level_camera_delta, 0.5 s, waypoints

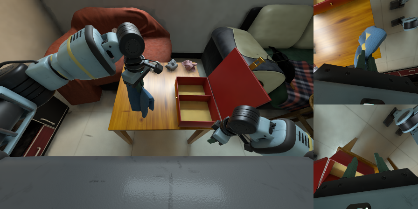R 279 521 137, -1 100 0, -70 -1 -71, 50. L -74 364 309, 0 100 0, -50 0 -87, 7. Base. Head 0 58. Camera 1217, 0 85 53, 100 0 0

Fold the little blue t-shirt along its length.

R500500500 L500500500500500500501 B500500500
